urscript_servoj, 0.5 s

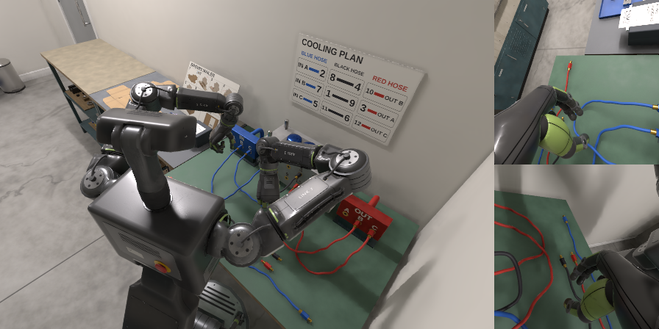R joints 119 37 -122 117 -54 94 47, 321 -209 159, 12 -5 -99, -93 -36 -9, 30, tips 15 24 124, 24 69 125, 7 69 125, -10 40 66, -22 39 59. L joints 112 14 -106 84 -69 101 0, 476 60 211, 15 -29 -95, 39 -86 32, 30, tips 15 -25 124, 23 -69 125, 6 -69 125, -10 -40 66, -21 -40 59. Torso joints 448. Base. Camera -246 -342 922, 66 28 -70, 41 -91 2
servoj([2.0737, 0.6535, -2.1279, 2.0391, -0.9500, 1.6330, 0.8248]) # right
rq_move(176) # right
set_thumb([0.015, 0.024, 0.124]) # right
set_index([0.024, 0.069, 0.125]) # right
set_middle([0.007, 0.069, 0.125]) # right
set_ring([-0.010, 0.040, 0.066]) # right
set_little([-0.022, 0.039, 0.059]) # right
servoj([1.9585, 0.2450, -1.8499, 1.4633, -1.1973, 1.7582, -0.0001]) # left
rq_move(176) # left
set_thumb([0.015, -0.025, 0.124]) # left
set_index([0.023, -0.069, 0.125]) # left
set_middle([0.006, -0.069, 0.125]) # left
set_ring([-0.010, -0.040, 0.066]) # left
set_little([-0.021, -0.040, 0.059]) # left
set_torso([0.448])
set_base([0.000, 0.000, 0.0000])

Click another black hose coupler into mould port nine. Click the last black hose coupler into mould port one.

servoj([1.9544, 0.9359, -2.1695, 2.2259, -1.0556, 1.5106, 1.1249]) # right
set_thumb([0.015, 0.024, 0.125]) # right
set_index([0.024, 0.070, 0.126]) # right
set_middle([0.006, 0.069, 0.126]) # right
set_little([-0.021, 0.039, 0.059]) # right
servoj([1.9489, 0.1777, -1.9045, 1.6174, -1.0168, 1.7216, 0.5297]) # left
set_base([0.000, 0.000, -0.0003])
